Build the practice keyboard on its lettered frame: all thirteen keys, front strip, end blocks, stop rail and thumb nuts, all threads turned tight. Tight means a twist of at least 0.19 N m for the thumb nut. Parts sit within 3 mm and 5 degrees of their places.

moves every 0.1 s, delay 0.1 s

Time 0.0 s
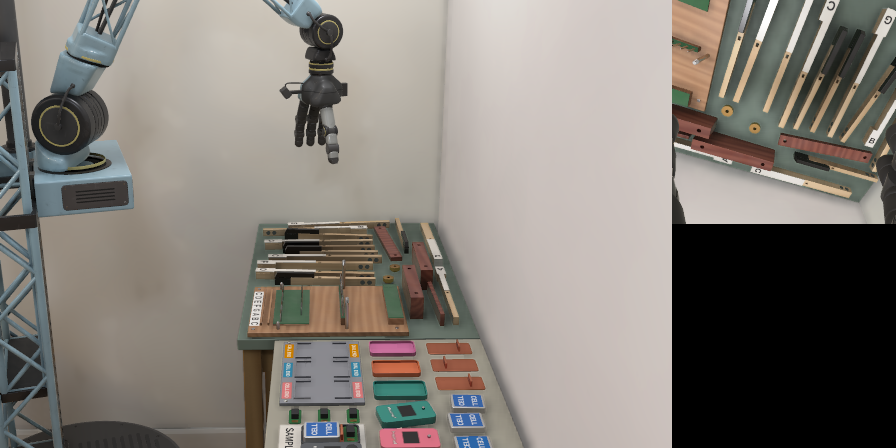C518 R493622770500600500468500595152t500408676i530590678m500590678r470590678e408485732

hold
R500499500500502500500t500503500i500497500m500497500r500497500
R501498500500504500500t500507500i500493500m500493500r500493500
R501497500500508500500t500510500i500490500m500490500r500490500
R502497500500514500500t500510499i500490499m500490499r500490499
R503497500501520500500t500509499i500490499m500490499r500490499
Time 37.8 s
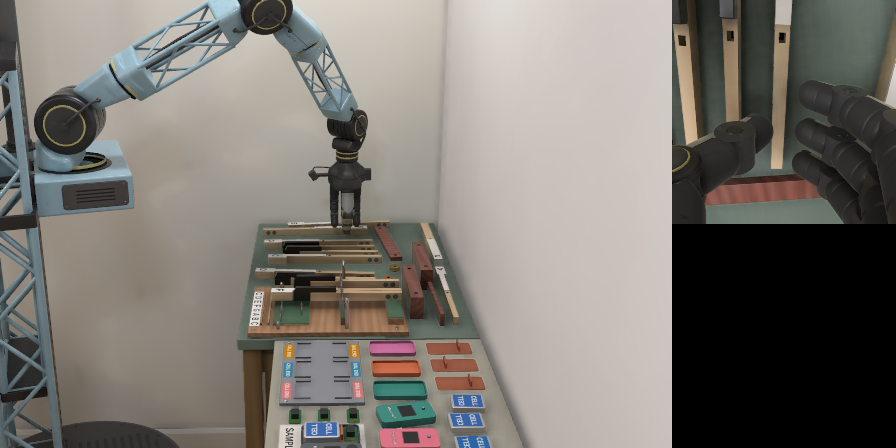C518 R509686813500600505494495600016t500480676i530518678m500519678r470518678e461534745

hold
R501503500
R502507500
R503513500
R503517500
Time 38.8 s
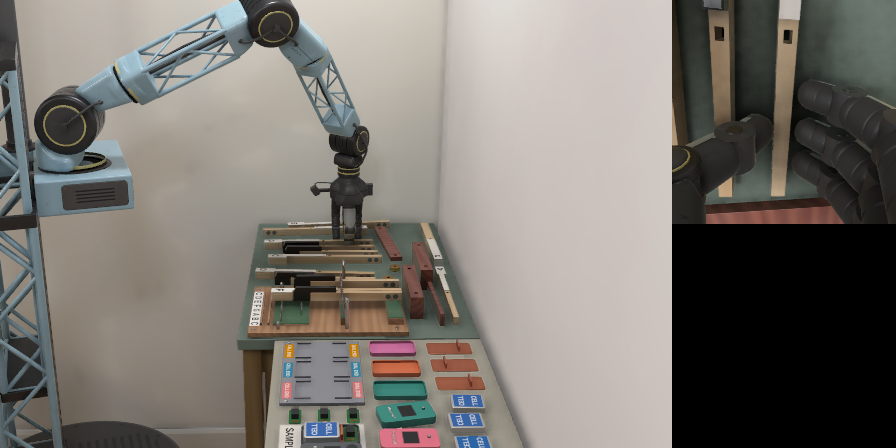C518 R511696813500600505493495600016t500480676i530518678m500519678r470518678e465541747

R500501500
Rt500502500i500498500m500498500r500499500
Rt500505500i500495500m500495500r500496500
Ri500495500m500495500
Rt500505500i500494500m500495500r500496500
Rt500499500i500500499m500500499r500496501
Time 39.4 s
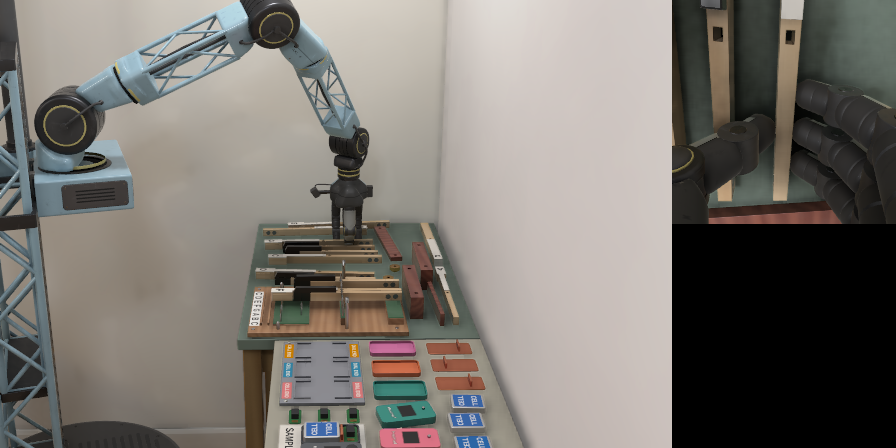C518 R511697813500600505493495600010t500482676i530515679m500515678r470516678e465542748

Rt500511495i500494497m500494497r500495498
Rt500522489i500489495m500489495r500490495
Rt500530484i500484494m500484494r500486493
Ri500484494
hold
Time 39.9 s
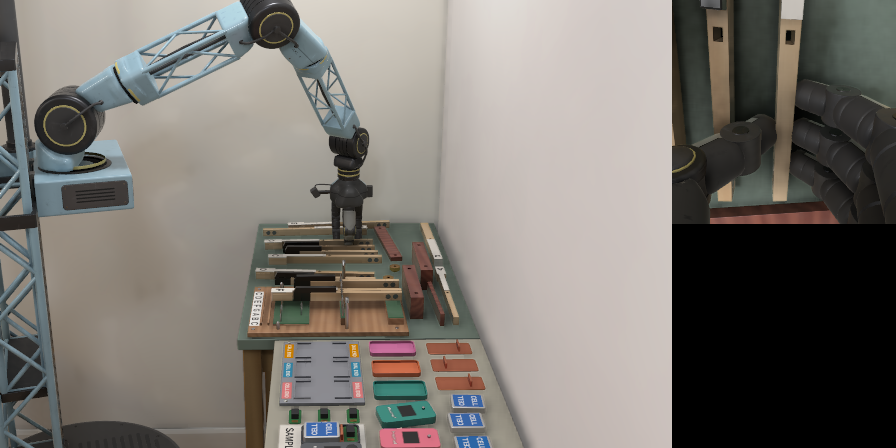C518 R511697813500600505493495600006t500484675i530514678m500514677r470514677e465542748

hold
R500495500
R500488500
R500479499
R500473495
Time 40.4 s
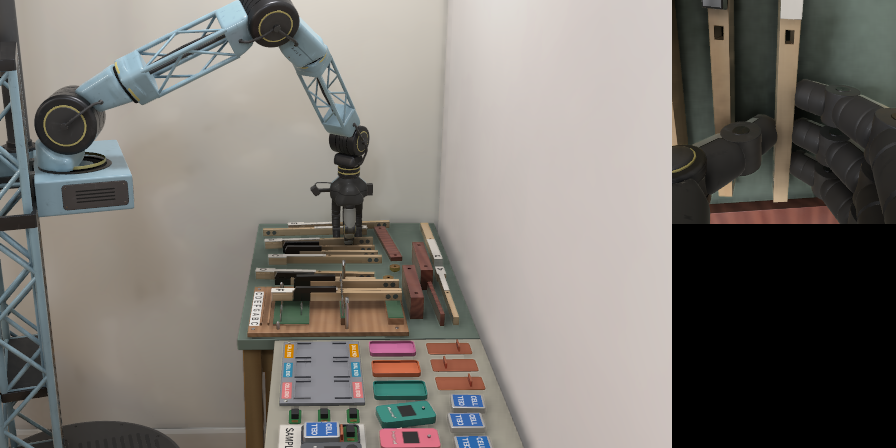C518 R511695813500600505493495600006t500484675i530514678m500514678r470514677e464541747

R501466485
R502463473
R504466460501501501500
R506474451e488482458
R506482446e489486457
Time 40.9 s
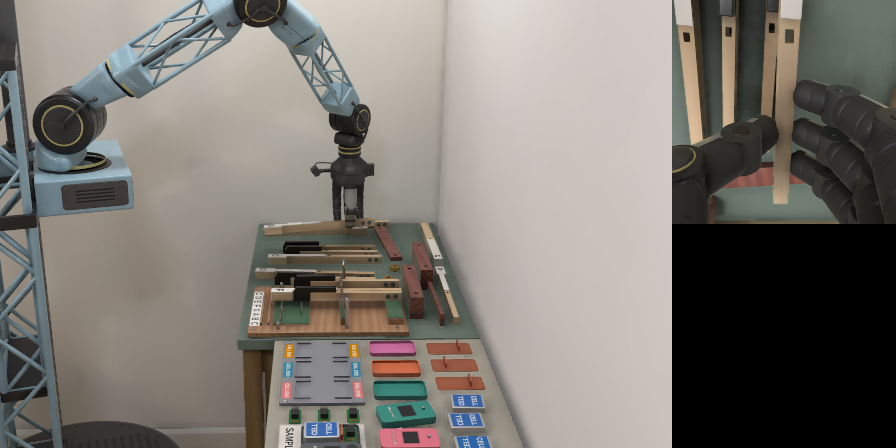C518 R512678803500600506494494600006t500485675i530514678m500514678r470514677e458528737

R506487444e490489459
R506491444500501500500e490491461
R507494442
R506497442500501501500
R506497443
